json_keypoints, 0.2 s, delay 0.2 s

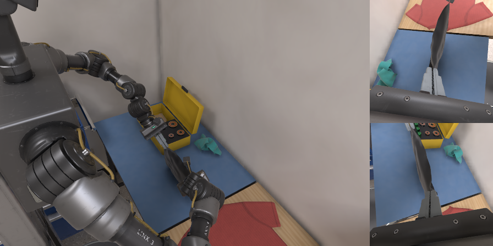R 478 -130 203, 34 58 -74, 93 -12 34, 1. L 479 95 204, 30 -54 -79, -94 -6 -32, 2. Base. Camera 88 -672 1072, 41 64 -65, 85 -52 3
{"right": {"points": [437.5, -199.9, 291.4, 468.4, -129.1, 199.0, 487.8, -131.5, 206.0]}, "left": {"points": [443.1, 159.0, 298.1, 469.1, 94.1, 200.0, 489.6, 95.3, 207.0]}, "base": [0.0, 0.0, 0.000]}

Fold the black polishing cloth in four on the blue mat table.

{"right": {"points": [398.0, -199.1, 259.0, 429.3, -128.2, 166.8, 448.0, -130.6, 173.5]}, "left": {"points": [403.5, 159.0, 265.5, 430.3, 94.1, 167.7, 449.1, 95.2, 174.2]}}
